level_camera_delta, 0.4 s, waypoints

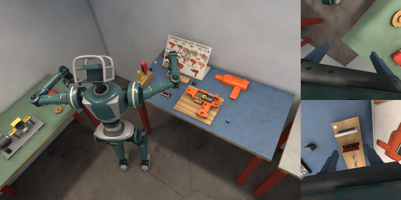R 41 1414 1354, 0 100 -1, 57 1 82, 68. L -824 1317 1186, 0 100 1, -100 0 7, 110. Base. Camera 1471, -10 80 60, 99 12 0

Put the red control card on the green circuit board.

R500511501500500500500 L500500500
